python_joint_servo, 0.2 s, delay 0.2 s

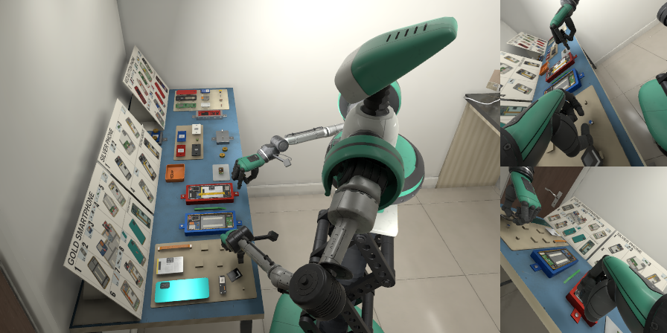R joints -3 45 -27 115 53 -26 -18, 417 -103 924, 31 31 -90, 65 62 44, 0, tips 21 44 80, 17 47 124, 6 44 74, -10 40 66, -22 39 59. L joints 21 70 -56 117 74 -37 -29, 335 183 882, 0 0 -100, -44 90 0, 8, tips 17 -30 106, 18 -62 108, 7 -44 74, -10 -40 66, -21 -39 60. Torso joints 385. Base. Camera 88 1031 1941, 19 -76 -62, -97 -26 2
right.servo_j([-0.059, 0.780, -0.463, 2.013, 0.931, -0.453, -0.322])
right.gripper.move(0.000)
right.move_thumb(0.021, 0.044, 0.080)
right.move_index(0.017, 0.047, 0.124)
right.move_middle(0.006, 0.044, 0.074)
right.move_ring(-0.010, 0.040, 0.066)
right.move_little(-0.022, 0.039, 0.059)
left.servo_j([0.375, 1.220, -0.975, 2.043, 1.298, -0.638, -0.510])
left.gripper.move(0.008)
left.move_thumb(0.017, -0.030, 0.106)
left.move_index(0.018, -0.062, 0.108)
left.move_middle(0.007, -0.044, 0.074)
left.move_ring(-0.010, -0.040, 0.066)
left.move_little(-0.021, -0.039, 0.060)
torso.move(0.385)
base.move(0.000, 0.000, 0.000)

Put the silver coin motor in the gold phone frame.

right.move_ring(-0.010, 0.040, 0.067)
left.servo_j([0.370, 1.205, -0.980, 2.026, 1.282, -0.630, -0.503])
left.gripper.move(0.006)
left.move_thumb(0.017, -0.032, 0.105)
left.move_index(0.018, -0.061, 0.107)
left.move_middle(0.006, -0.044, 0.074)
left.move_ring(-0.010, -0.041, 0.066)
